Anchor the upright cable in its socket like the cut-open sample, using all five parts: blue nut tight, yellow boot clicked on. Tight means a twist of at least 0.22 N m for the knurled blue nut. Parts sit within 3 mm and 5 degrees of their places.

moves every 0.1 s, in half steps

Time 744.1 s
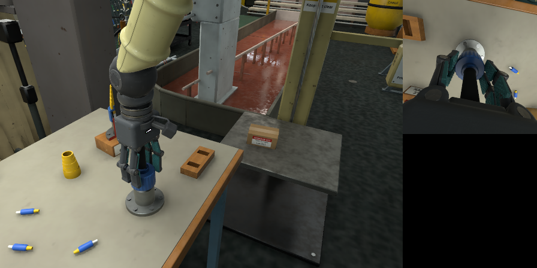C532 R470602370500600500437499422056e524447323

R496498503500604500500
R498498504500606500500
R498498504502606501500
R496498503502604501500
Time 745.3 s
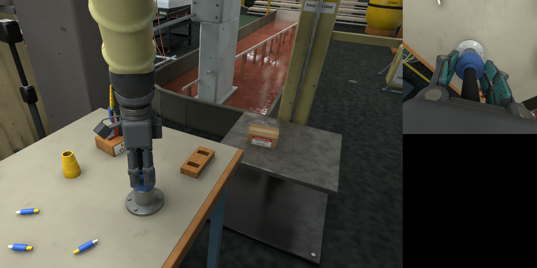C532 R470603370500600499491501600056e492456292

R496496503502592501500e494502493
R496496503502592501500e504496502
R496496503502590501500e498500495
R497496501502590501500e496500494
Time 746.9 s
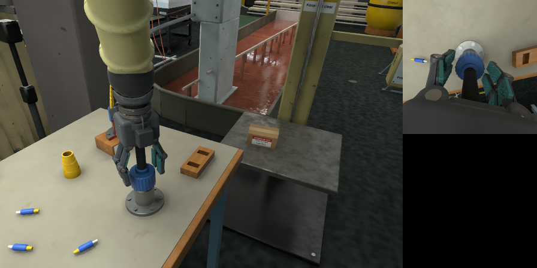C532 R470602370500600500580500560069e493455292

R502500501500400500500
R499500497500398500500
R497498496501398498500
R498500499501398498500
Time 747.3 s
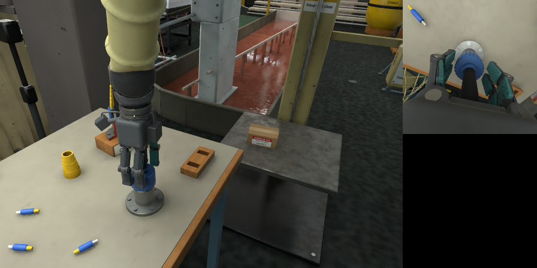C532 R470602370500600500514500599069e503450302

R500500500500398500500
R502500501498398499500e556488555
R502500501500400500500
R500498500500398500500
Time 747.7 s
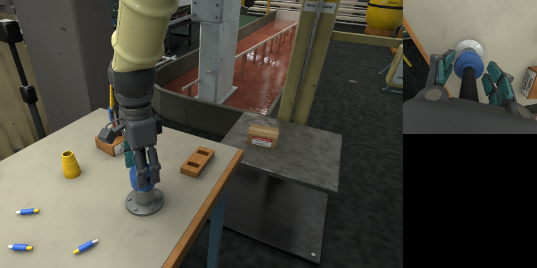C532 R470602370500600500440500580069e514448314

R499498497501398498500
R499500497501398498500e553502547
R501500498500400500500
R502500501500400500500
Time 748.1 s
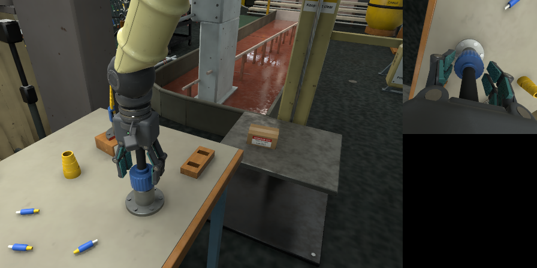C532 R470602370500600500403500523069e525448324

R500500500500400500500
R499500497499398497500
R500500500501398498500
R500500500500398500500
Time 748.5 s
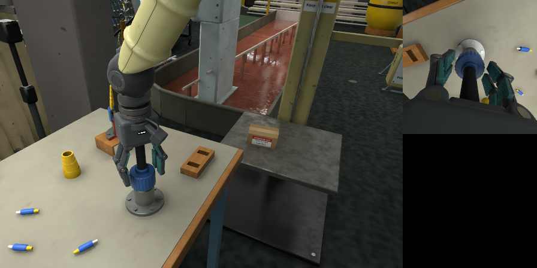C532 R470602370500600500420500440069e536450334

R501500498500398500500e558526551
R501502498500398500500
R500502500500398500500
R498500499500398500500
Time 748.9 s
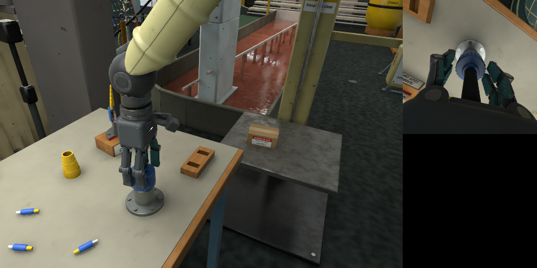C532 R470602370500600500486500401069e548456344

R499500497500398500500
R501500498500398500500e547536537
R501500498501398498500
R500502500501408498500
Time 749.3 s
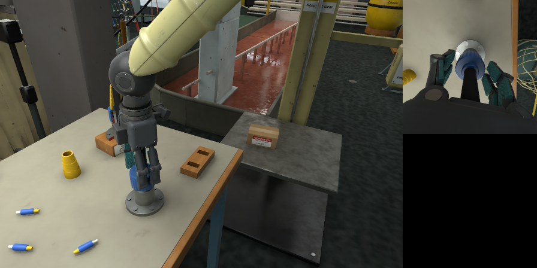C532 R470602370500600500561500420069e557463352

R498500499500446500500e525522518
R501498498500484500500
hold
hold
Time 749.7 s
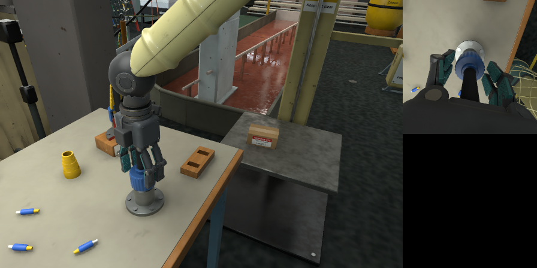C532 R470602370500600500578500438069e560466354

R498500499500500500460
R500500500500500500460
R500500500500500500460
R498500499499500502460
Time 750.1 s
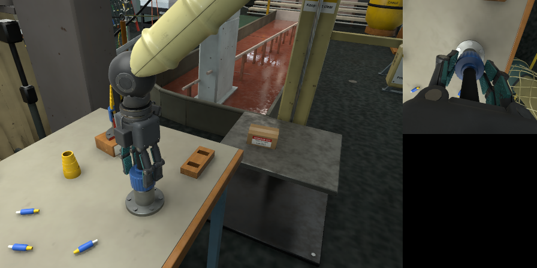C532 R470602370500600500578500438057e560466354

R498500499499510502490
R498500499500550500490
R498500499500586500490
R498500499500602500500e463468471
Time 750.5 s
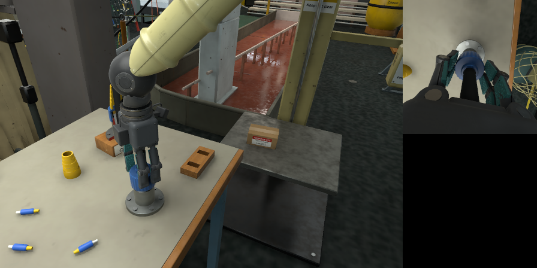C532 R470602370500600500560500420057e556463351

R497500501500604500500
R497498501500604500500
R497498501500604500500
R497498501500604500500e451472459
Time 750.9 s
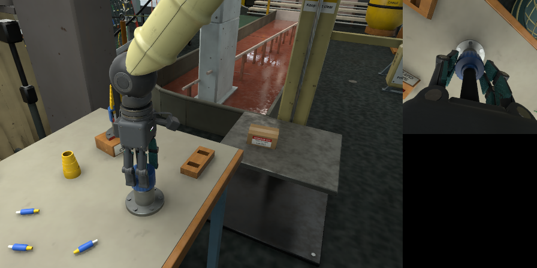C532 R470602370500600500476499403057e546455343

R496498503500604500500
R496498503500604500500
R496498503502604501500
R498498504502604501500e449482454
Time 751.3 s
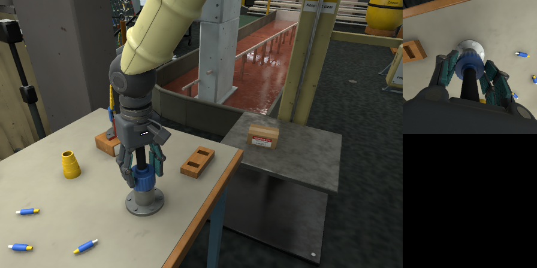C532 R470603370500600499414500449057e535450333

R498498504502604501500
R498496504502604501500
R500496504502604501500
R500496504502606501500
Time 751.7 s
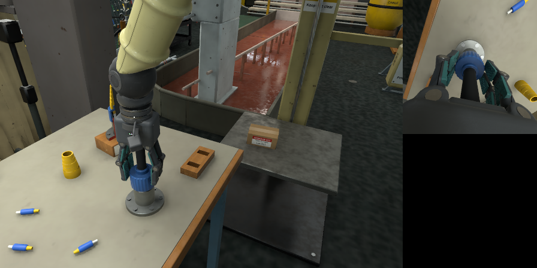C532 R470603370500600499403500526057e524448323

R500496504502604501500e448496451
R500496504503604499500
R500496504503604499500
R500496504501604498500e449506449
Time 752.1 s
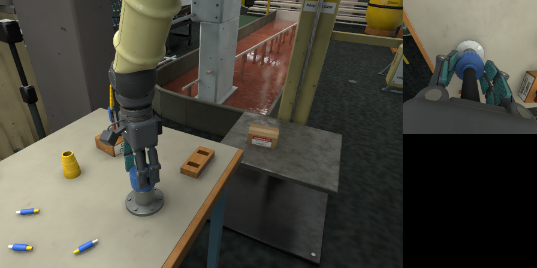C532 R470603370499600499451500587057e513448313

R501496503501604498500
R501496503500604500500
R499496502500604500500
R499496502500604500500
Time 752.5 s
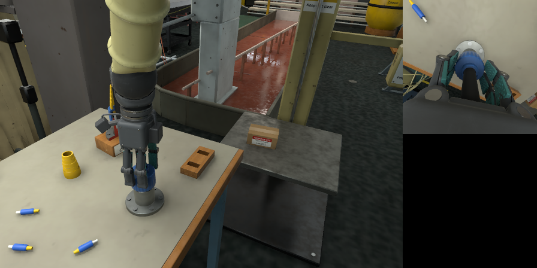C532 R470603370499600500528500596057e502451302

R499494502498602499500
R497494501498604499500e450526450
R497494501500594500500
R497494501499556502500
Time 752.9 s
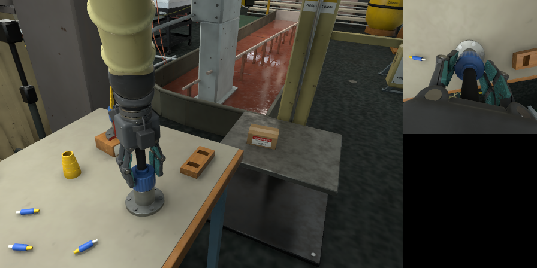C532 R470603370500600500586500550057e491456291

hold
hold
R497494501502500501512
hold
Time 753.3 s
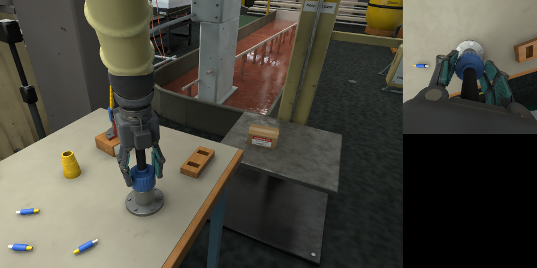C532 R470603370500600500590500543058e490457290

hold
hold
hold
R503500499500472500500
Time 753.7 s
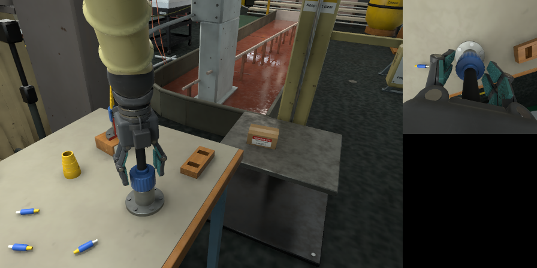C532 R470602370500600501590500543070e490457290

R503500499500430500500
R502500501498404499500
R502500501499398497500
R498500499500398500500
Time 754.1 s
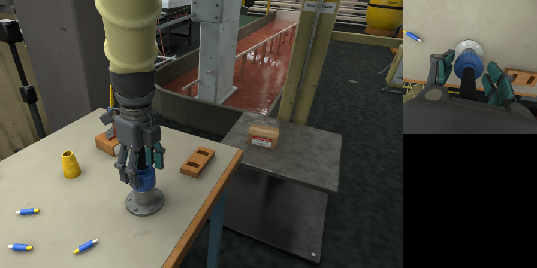C532 R470603370500600500554500584070e498452298

R496498498500396500500
R501498498500396500500e555482552
R503500499500398500500
R500500500500398500500
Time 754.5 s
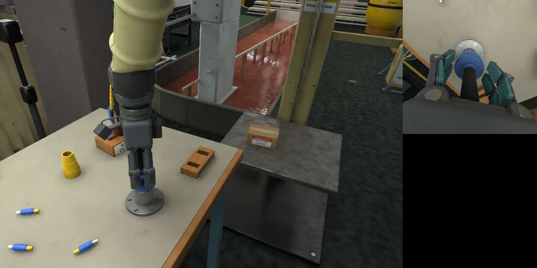C532 R470603370500600500468500595070e510448310

R498500499501398498500
R500500500501398498500e554496550
R500498500500398500500
R502498501500398500500
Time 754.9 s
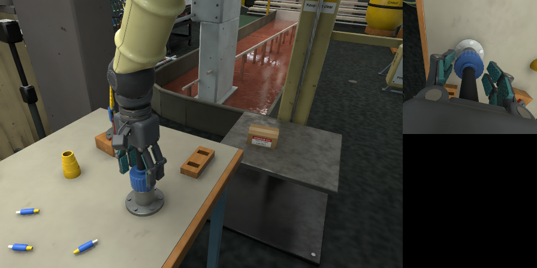C532 R470602370500600500410500544070e521448320

R501500498500398500500
R499500497501398498500
R500500500501398498500
R502500501498396499500e558516551
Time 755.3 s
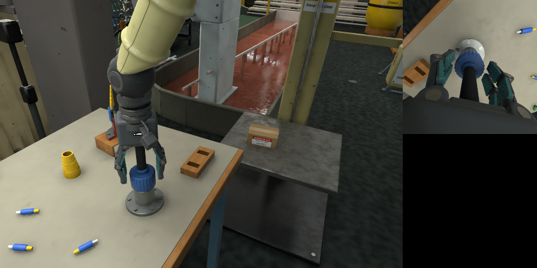C532 R470602370500600501406500467070e531449330

R502502501498396499500e560522555
R500502500500398500500
R499500497500398500500
R499498497500398500500e555528543
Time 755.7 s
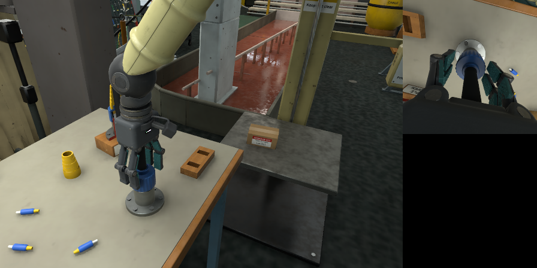C532 R470603370500600500458500409070e543454341

R501500498500398500500
R502502501500396500500
R500502500500396500500e548534538
R499500497500398500500
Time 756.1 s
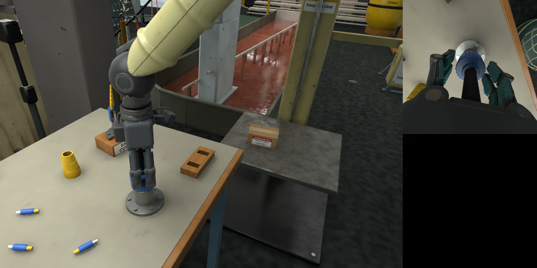C532 R470602370500600500536500407070e554461349

R501500498500398500500e540536532
R500500500500426500500
R500500500500468500500
hold
